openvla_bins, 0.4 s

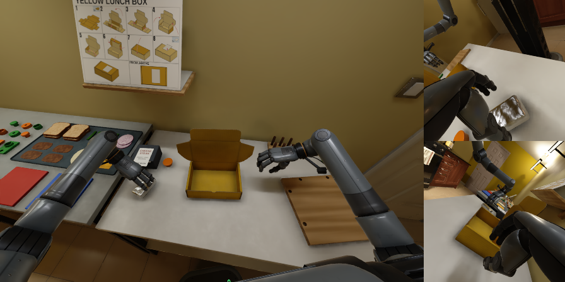R 234 121 660, -34 64 69, -94 -28 -21, 34, tips 17 21 123, 26 72 124, 6 72 124, -15 72 121. L -331 185 694, 5 67 74, -90 -29 32, 83, tips 16 3 123, 28 -96 125, 6 -97 125, -17 -97 121. Base. Camera 1503, 0 -69 -72

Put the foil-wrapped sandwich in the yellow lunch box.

128 128 128 128 128 128 91 128 128 128 128 128 128 128 128 128 128 128 128 130 145 152 128 134 134 221 128 128 128 128 128 128 128 128 128 128 128 128 128 128 128
